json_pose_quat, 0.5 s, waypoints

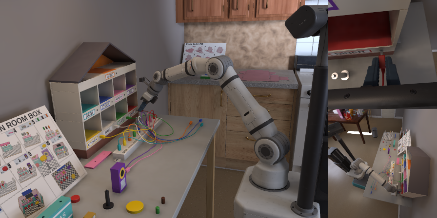R 779 -182 68, 57 6 -82, 10 -99 -1, 11. Base. Camera -14 1152 562, 42 -86 -31, -90 -43 -3
{"arm": {"position": [0.779, -0.182, 0.068], "rotation": [0.017, -0.953, -0.047, -0.297], "gripper": 0.011}, "base": [0.000, 0.000, 0.000]}

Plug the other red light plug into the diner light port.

{"arm": {"position": [0.799, -0.180, 0.068], "rotation": [0.018, -0.953, -0.047, -0.298], "gripper": 0.000}}
